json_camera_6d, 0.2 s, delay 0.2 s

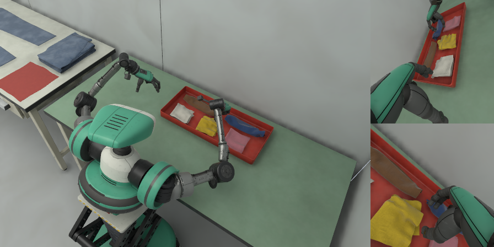R 188 -42 1583, -3 65 76, 50 -65 57, 48, tips 15 15 124, 24 78 125, 6 79 125, -10 40 66, -22 39 60. L -208 -186 1560, -3 65 76, -100 5 -8, 96, tips 15 11 123, 24 -104 125, 6 -104 126, -10 -40 66, -21 -39 60. Base. Camera 1274, 3 -65 -76
{"right": {"position": [0.188, -0.042, 1.583], "rotation": [-0.868, -0.392, 0.305, 0.496, -0.652, 0.574], "gripper": 0.048, "thumb": [0.015, 0.015, 0.124], "index": [0.024, 0.078, 0.125], "middle": [0.006, 0.079, 0.125], "ring": [-0.010, 0.040, 0.066], "little": [-0.022, 0.039, 0.060]}, "left": {"position": [-0.208, -0.186, 1.560], "rotation": [0.085, 0.756, -0.649, -0.996, 0.048, -0.075], "gripper": 0.096, "thumb": [0.015, 0.011, 0.123], "index": [0.024, -0.104, 0.125], "middle": [0.006, -0.104, 0.126], "ring": [-0.010, -0.040, 0.066], "little": [-0.021, -0.039, 0.060]}, "base": [0.000, 0.000, 0.000]}

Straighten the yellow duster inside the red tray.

{"right": {"position": [0.189, -0.041, 1.585], "rotation": [-0.867, -0.392, 0.308, 0.498, -0.652, 0.572], "gripper": 0.051, "thumb": [0.015, 0.013, 0.124], "index": [0.024, 0.081, 0.125], "middle": [0.006, 0.081, 0.125], "ring": [-0.010, 0.040, 0.066], "little": [-0.021, 0.039, 0.060]}, "left": {"position": [-0.209, -0.186, 1.559], "rotation": [0.089, 0.756, -0.648, -0.996, 0.052, -0.077], "gripper": 0.096, "thumb": [0.015, 0.011, 0.123], "index": [0.024, -0.104, 0.125], "middle": [0.006, -0.104, 0.126], "ring": [-0.010, -0.040, 0.066], "little": [-0.021, -0.039, 0.060]}, "base": [0.000, 0.000, 0.000]}
